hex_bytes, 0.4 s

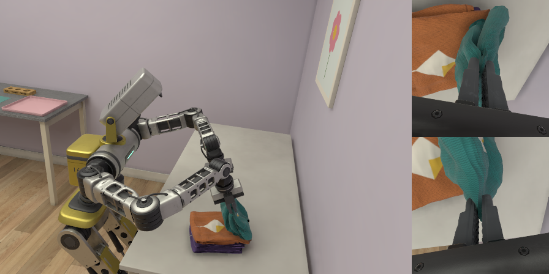R 163 752 1015, 33 92 19, 92 -36 13, 6. L 143 752 1154, 37 93 -9, 92 -38 -11, 6. Base. Camera 1735, 3 41 91, 100 -8 0

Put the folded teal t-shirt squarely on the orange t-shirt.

80277F7EF800800800FEE7DD7807F27DC7FB804FFF800800800
